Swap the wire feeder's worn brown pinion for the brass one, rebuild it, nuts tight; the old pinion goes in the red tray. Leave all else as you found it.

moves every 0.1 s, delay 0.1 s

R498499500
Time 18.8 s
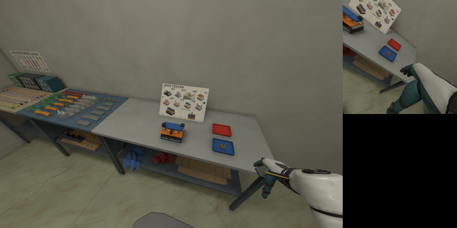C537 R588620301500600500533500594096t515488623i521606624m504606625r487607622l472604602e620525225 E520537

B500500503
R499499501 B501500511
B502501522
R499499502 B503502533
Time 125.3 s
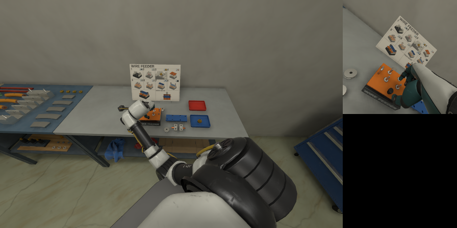C547 R460636379500598519503481598027t515518625i515576626m506543574r490540566l479539559e499627285 E457547

Rt500494501i501508501m499501509
Rt500484501i502516501m499508529
Rt500476499i505524499m499535546
Rt500477497i504518498m501555538
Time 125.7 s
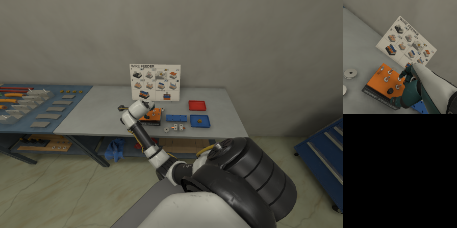C547 R460636379500598519503481598046t515507626i517589627m505546596r490540566l479539559e499627285 E457547

Ri502512497m501550519
Ri504505499m501530503
Rm500512500
Ri503501500
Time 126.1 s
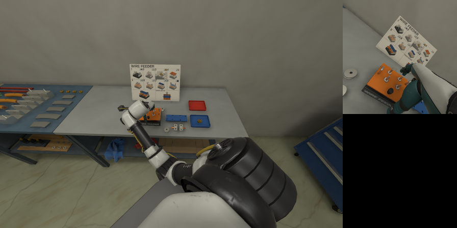C547 R460636379500598519503481598096t515488623i522606624m506603626r490540566l479539559e499627285 E457547

Rm500502500
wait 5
R500504499t500508502i500496501m500495500
R500511499t500518502i500488501m500488500
R500520499i500487501m500489500
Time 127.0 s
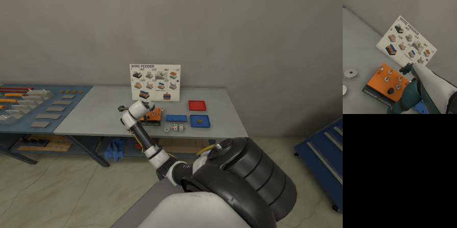C547 R460638379500598519503481598096t515492624i524603625m506603626r490540566l479539559e500627285 E457547

R500523499t500512500i500489500m500489500
R500519498t500511500i500489500m500489500
R500511498t500513500i500489500m500488500
R500504499t500512500i500489500m500488500
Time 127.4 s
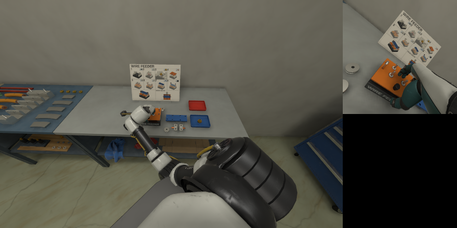C547 R460646379500598519503481598061t515511625i524586626m506587626r490540566l479539559e502628283 E457547

Rt500510500i500489500m500488500
Rt500508500i500488500m500488500
Rt501501499i500498499m500498499r500500499
Rt501507498i500496499m500496499r500500498l500501499
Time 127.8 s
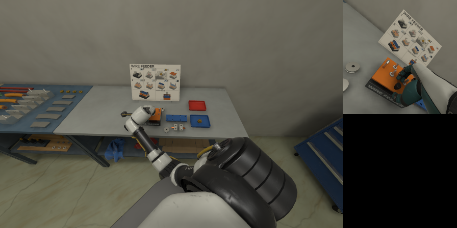C547 R460647379500598519503481598034t515523625i524572626m506572626r490540566l479539559e503628283 E457547

Rt500501500i500498500r499500500l500500501
Rt500506499i500494499m500495499r500500499l500500499
Rt501509498i499494499m500494499r500500497l500500497
Rt500501500i500500501m500500501r500500501l500500501
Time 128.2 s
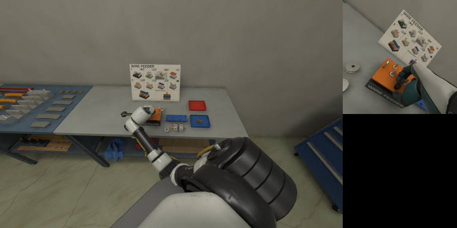C547 R460647379500598519503481598026t515528623i524568625m506569624r490540565l479539559e503628283 E457547

Rt499499501i500499501m500498501l500500502
Rt499499502i501497501m500497501
Ri500495500m500495500
Rt500504500i500495500m500495500
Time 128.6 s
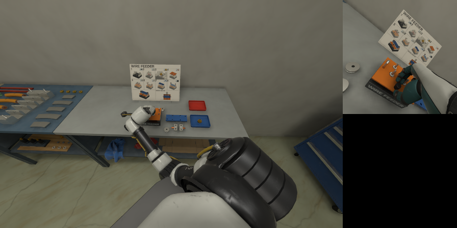C547 R461647379500598519503481598021t515529624i524565626m506565625r490540566l478539560e503628283 E457547

Rt500505500i500494500m500495500
Rt500505500i500494500m500495500
Rt500499500i500496500m500495500
Rt500502499m500499499
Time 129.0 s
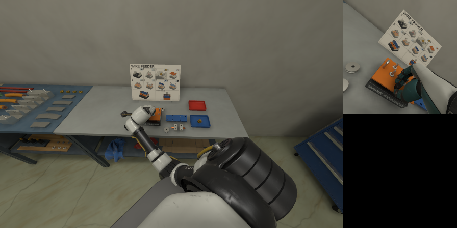C547 R460647380500598519503481598013t515532625i524560626m506560626r490540566l478539560e503628283 E457547

R500499498t501511497i499494498m500496498r500500498l500500499
Rt502521493i498491496m500493496r500500497l501500497
Rt503525491i498488495m500490496r500500497
R500497499r500500497l501501497
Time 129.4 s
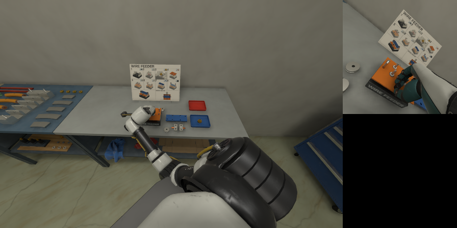C547 R461647379500598519503481598010t515534624i524559626m506559625r490540564l479539558e503628283 E457547

R500490499i497487495r500500497
R500481499t502519493i497489496m499492496r500500497l500500498
R499470499t502515495i497491497m499493497r500500497l500500498
R499463499t502516494i498490496m499493496l500500498
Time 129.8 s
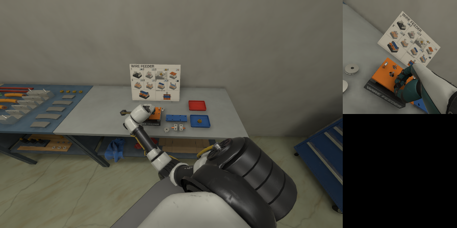C547 R461643379500598519503481598009t515535624i524559626m507559625r490540561l479540555e502628283 E457547

R500462499t502519493i498488496m499492496r500501497l500501498
R502468500t503521492m499491495l500501498
R509480504501500499500t503522491i497487495m500490495l500501498
R517490509t503522492r500501499
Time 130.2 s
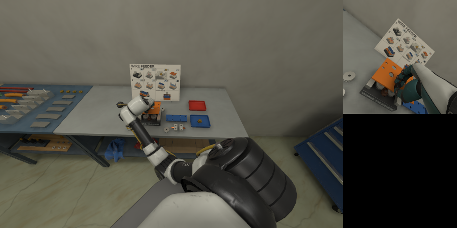C547 R461629380500598519503481598009t515535624i525559626m506558625r490541558l478541552e498625287 E457547

R528497515501500500500t503521492m500491496l500501499
R539498521
R548498527502500500500r499501499
R554499530
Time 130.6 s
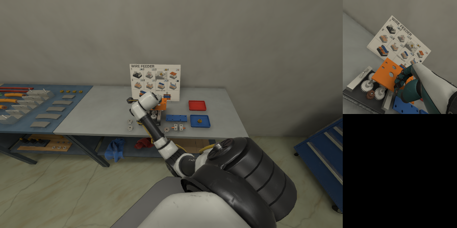C547 R474629388500598520503480598009t515535624i525559626m506558625r490541557l478542551e508626295 E457547

R555504531502500500500
R554514531502501500500
R549529528502501500500
R541542523502500500500
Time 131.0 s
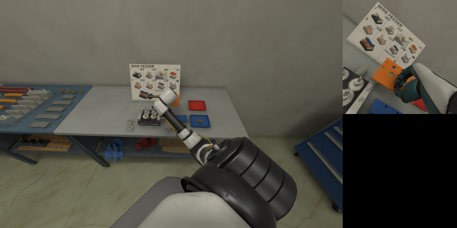C547 R497633401501598522503478597009t515535624i525559626m506558625r490542556l478542551e535624305 E457547

R532550517
R523550512
R512543506
R505534502
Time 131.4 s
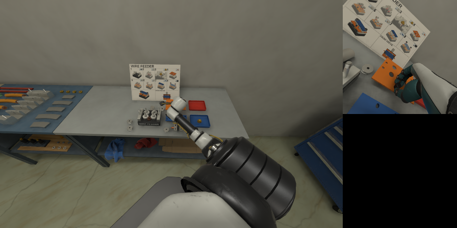C547 R509654409501597523503477597009t515535624i525559626m506558625r490542556l478542551e549622305 E457547

R500523499
R499514498501500500500
hold
hold
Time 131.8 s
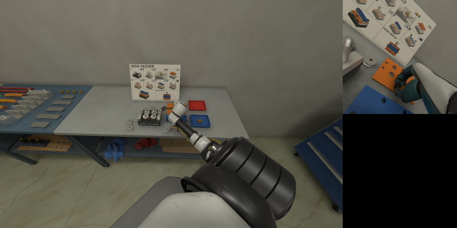C547 R510663409500597524503476597009t515535624i525559626m506558625r490542556l478542551e547623302 E457547

hold
hold
hold
Rt502516494i497489496m500493497r500501500
R500497499t501506498i499496499m500498499
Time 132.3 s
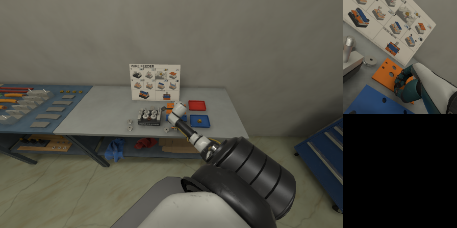C547 R510663409500597524503476597009t515535624i525559626m506558625r490542556l478542551e547624302 E457547

Rt500499500i500501500m500501500r500499500
R499495499t500497500i500503500m500503500r500499500
R498489499t500495500i500505500m500505500
R496481498t500490500i500510499m500510500r500500503l501498502
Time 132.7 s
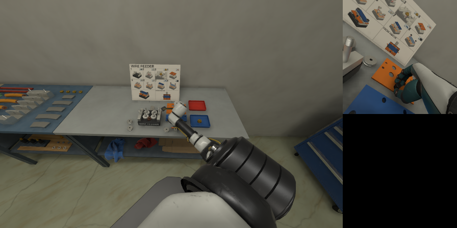C547 R510662409500597524503476597013t515533624i525561626m506560625r490542556l478542551e547623302 E457547

R488469494499497499500t500493500i499508499m500507500r500499504l500499503
R478459488497494499500i499504499r500499507l501498506
R465453482495490498500i499500500l500499503
R454454477493488498500r500500504
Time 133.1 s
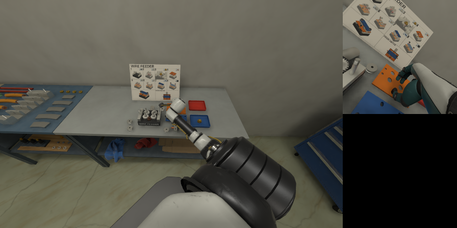C547 R505651407500598522499478598030t515525624i524570625m506569625r490541561l478540555e547623304 E457547

R447464474492486498500r500500502l500500502
R445477473492485498500r500500502
R446489473492485498500
R447494473493485499500l501500502
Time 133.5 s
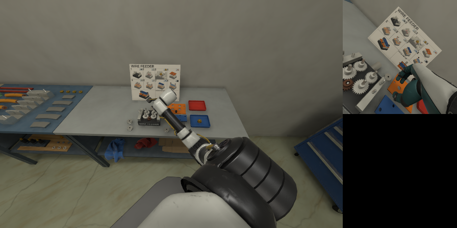C547 R485637396500599512480488597030t515524624i524569625m506569625r490540565l478539558e532624306 E457547

R453498476493487499500
R459498479494489499500
R471498485496492500500
R481498490497494501500
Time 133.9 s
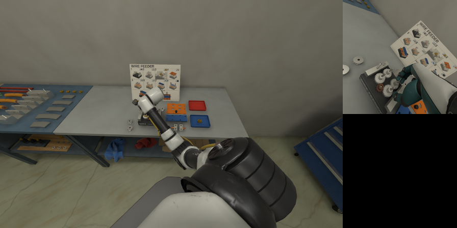C547 R466636386501600502462498592030t515524624i524569625m506569625r490540566l479539559e513624303 E457547

R492498495
hold
hold
hold
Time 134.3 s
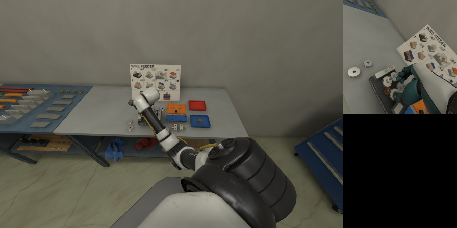C547 R461636384500600500457500590030t515524624i524569625m506569625r490540566l479539559e509623302 E457547

Rt500497501i500505501m500496498
R500499498t500486502i498517502m499484487
Rt500473501i496529501m499478470
Rt500469498i495529497m500481460
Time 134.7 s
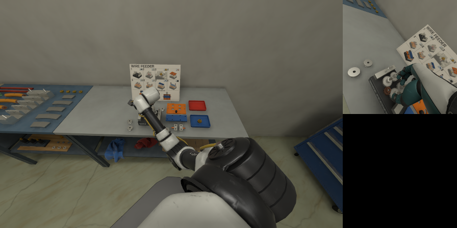C547 R461636384500600500457500590039t515515626i523581627m506557616r490540566l479539559e509623302 E457547

Rt500478497i493518496m501492467
Rm501497484
Rm500499494
Rm500500496
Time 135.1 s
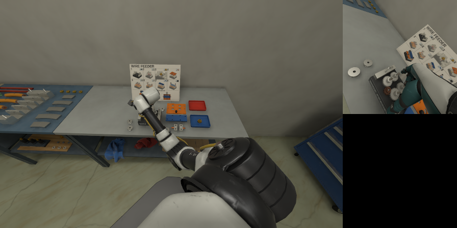C547 R461636384500600500457500590070t515489623i515605624m506543578r490540566l479539559e509623302 E457547

Rt500505501i500494501m500501497
Rt500511501i500488501
Rt500515501i500488501
Rt500512500i500491499
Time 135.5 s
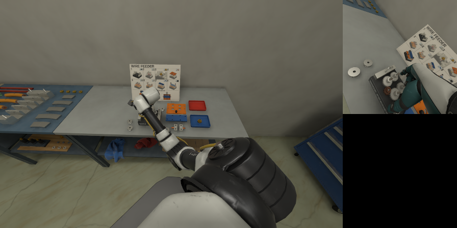C547 R461636384500600500457500590058t515497624i515595626m506544574r490540566l479539559e509623302 E457547

Rt500511500i500490500
Rt500513500i500488500
Rt500513500i500488500
Rt500511500i500489500
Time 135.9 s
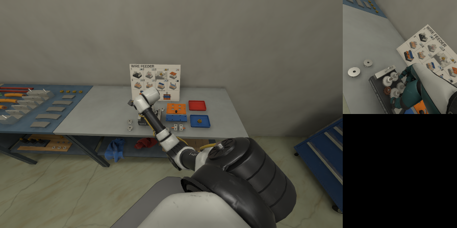C547 R461636384500600500457500590035t515512625i515581626m506544574r490540566l479539559e509623302 E457547

Rt500509500i500488500
Rt500508500i500492500
Rt500504500i500494500
Rt500504500i500497500
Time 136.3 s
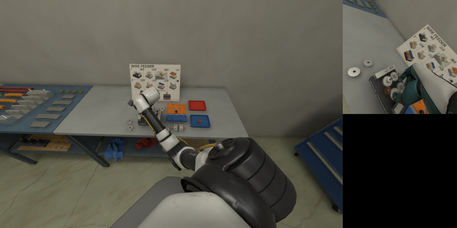C547 R461636384500600500457500590017t515524625i515569626m506544574r490540566l479539559e509623302 E457547

Rt500501499i500497499
Rt501509498i501490498m500500498r500500499l500500499
Rt500503499i500496499m500500499r500499500l500499500
R500501499t501509498i501491498m500500498r500500498l500500499
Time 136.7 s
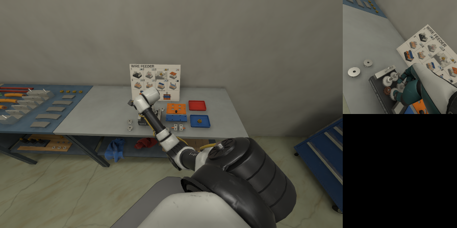C547 R461636384500600500457500590008t516530623i516561624m506544573r490540566l479539559e509623302 E457547

R500504499t499497501i499505501m500500501r500500501l500500501
R500507498
R500507498m500500502r500500501
R500507498
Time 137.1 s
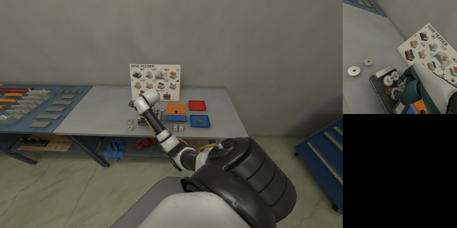C547 R461639384500600500457500590010t515529624i515564625m506544574r490540566l478539560e510624301 E457547

R500507499
R500507499
R499507499
R500508498
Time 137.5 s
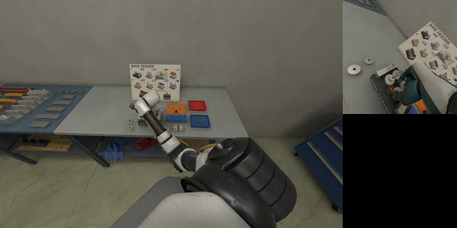C547 R461642384500600500457500590012t515527624i515565625m506544575r490540566l478539560e511624300 E457547

R500508498
R500507498
R499507499
R500507499
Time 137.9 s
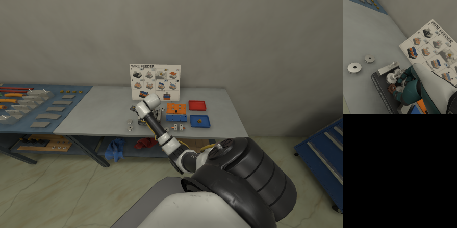C547 R461646384500600500457500590012t515527624i515565625m506544575r490540566l478539560e511625299 E457547

R500507499
R500507498
R500507498
R500507498
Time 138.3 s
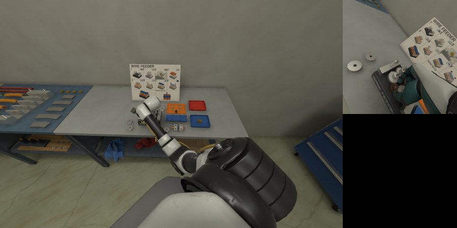C547 R461650384500600500457500590012t515527624i515565625m506544575r490540566l478539560e512626298 E457547

R500505499
R499502499
hold
R500499499
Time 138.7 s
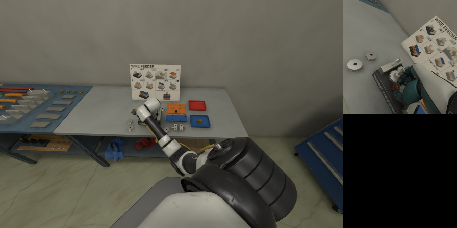C547 R460652384500600500457500590012t515527624i515565625m506544575r490540566l478539560e512626297 E457547

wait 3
Rt500505500i500496500
hold
Rt500505500i500495500
Rt500504500i500495500
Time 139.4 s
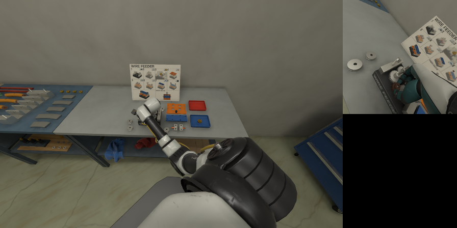C547 R461652384500600500457500590006t515531624i515562625m506544574r490540566l478539560e512626297 E457547

Rt500501500i500499500
Rt501505498i501494498m500500499r500500499l501500499
Rt501510497i502490496m500500497r500500497l501500497
hold
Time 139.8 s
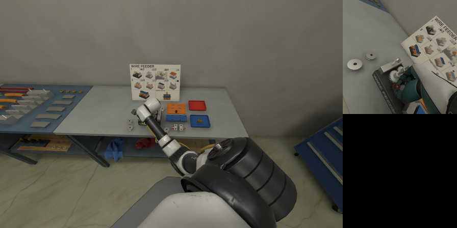C547 R461652384500600500457500590005t515532624i516560625m506544574r490540565l479539559e512626297 E457547

R500497498t501508498i501493498m500500497r500500497l501500497
R500491498m500500497r500500497l501500497
R500482498t501506498i501495498m500500497
R501471499t500504499i500495499m500500497r500500497l500500498
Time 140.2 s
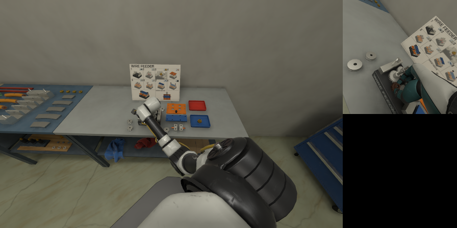C547 R461651384500600500457500590004t515533624i516560625m506544570r490540561l479539555e512626297 E457547

R503465500500501500500m500500497r500501498l500501498
R510462504500503500500t501505499m500500497
R519463508500505500500t501507498i501493498m500500497r500501499l500501499
R531472512500508499500t501508497i501492497r500501499l500501499
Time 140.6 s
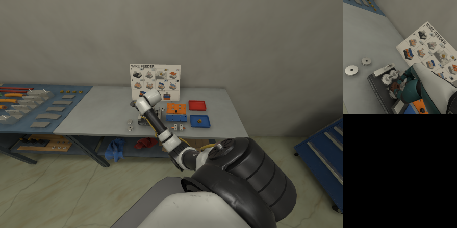C547 R464637385500600500460500592005t515532624i515560626m507544566r490541559l479540553e512624302 E457547

R540483516500510500500t501509497i502491497m500501498r500501498
R549497520500512500500t501511497i502490497m500501498l500501499
R555509523500514500500t501512497i502489496r499501498l500501499
R557526524500515500500t501510498i501491497
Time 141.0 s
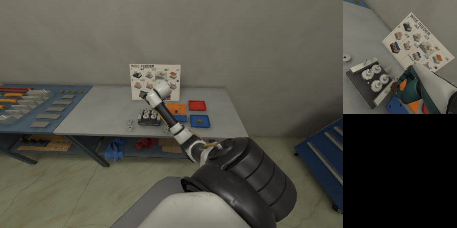C547 R481633393500600500474500597004t515533624i516560625m507545564r490542557l478542552e525621309 E457547

R557538524500515500500t501505499i500495498r499501499l500500499
R557540523500514500500m500500501r500501500l500499500
R556533523501514499500t501507498i501494498
R556522524501515499500t501508498i501492498
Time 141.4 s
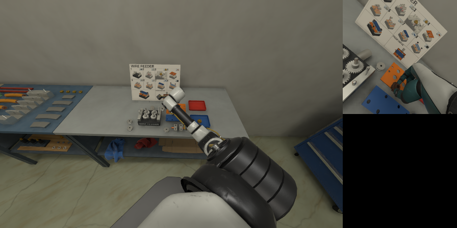C547 R505648403500600499495501600005t515533624i516560625m507545564r490543556l478541551e545618311 E457547

R557512524501515500500t501509497i501491497m500500499l501500500
R558504524501515500500t501510497i501490497
R557499524501514500500t501511496i502488496
R553498522500513500500i502489496
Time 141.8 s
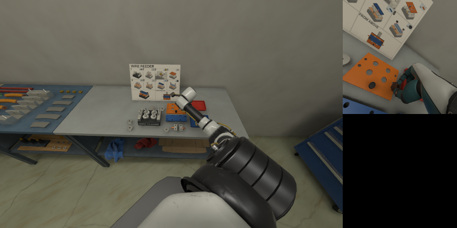C547 R529654414500600500517500599004t515533624i516560625m507545563r490543556l478541551e557612314 E457547

R549497521500513499500t501512496i502488496r500500499
R540498516500511499500l500501499
R531497512501508499500
R521498508501505500500t501510497i501490497
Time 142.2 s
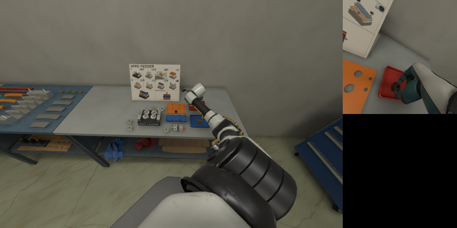C547 R548654422500600499533501594004t515533624i516560625m507545563r490543556l478542551e560605319 E457547

R513497505501504500500t501509498i501491498
Rt501505499i501495499l500500501
Rm500500501r500500502l501499502
Rt501505499m500499502
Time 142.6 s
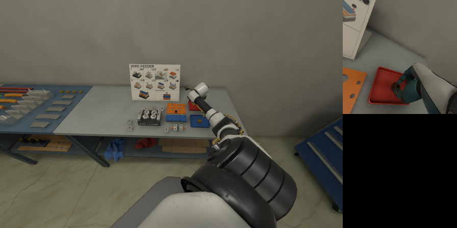C547 R553653425499600500537500593005t515533624i516560626m507545563r490543556l478542551e560603321 E457547

Rt501506499i501493498
R500498499t501508498i501492497
Rt501509497i501491497m500501499r500500499l500500499
Rt501511497i501490497
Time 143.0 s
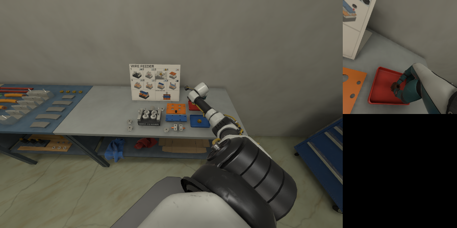C547 R553654425500600500537500593004t515533624i516560625m507544565r490543558l479541552e560603321 E457547

R500501498t502513496i502488496
R501506497t502512496m500500499r500500499l500501499
R501512496t502512496i502487496
R501515497
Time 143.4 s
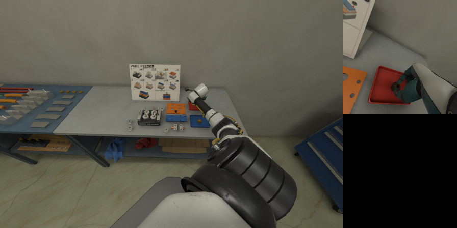C547 R553656424500600500537500593004t515534624i516560625m507545563r490543556l478542551e559604321 E457547

R500514498
R499509499
R499504499
hold
